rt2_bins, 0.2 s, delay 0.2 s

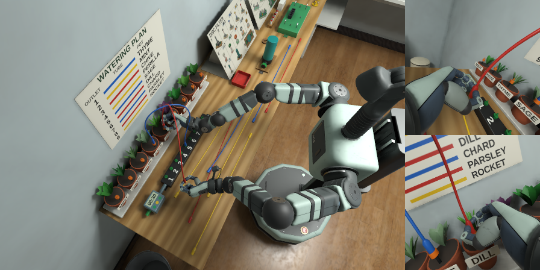R 794 -24 140, 80 56 -23, 60 -79 14, 4, tips 17 26 91, 15 47 93, 6 37 53, -9 36 47. L 648 212 118, 83 -46 -30, -48 -88 2, 2, tips 15 -28 90, 16 -47 92, 6 -38 53, -9 -37 47. Base. Camera 500 540 1151, 9 -47 -88, -98 -17 -1

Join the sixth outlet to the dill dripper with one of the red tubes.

0 119 121 130 128 128 128 220 128 123 128 127 134 128 128 128 130 128 128 130 127 121 127 128 128 128 255 128 128 128 128 128 128 128 128 128 128 128 128 128 128 128
